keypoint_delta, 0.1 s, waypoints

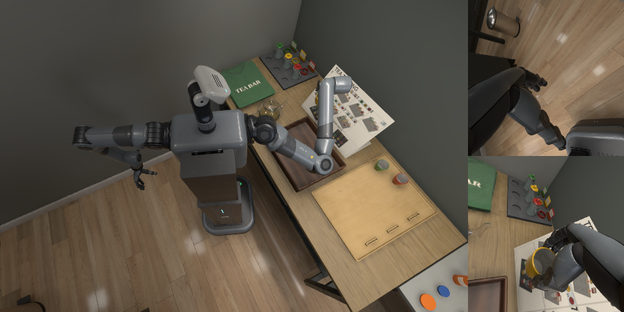R 430 941 765, -1 100 -3, 15 3 99, 50, tips 17 12 124, 27 80 125, 6 79 125, -13 42 57. L -600 1317 445, 51 85 -11, 77 -40 51, 96, tips 17 13 122, 29 -106 123, 6 -107 125, -18 -107 121. Base. Camera 2000, -4 91 41, 100 4 0

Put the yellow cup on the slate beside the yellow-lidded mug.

R500500499502500514498499486t501516498i499491499m500492498r500499501 L500500500 B511500535
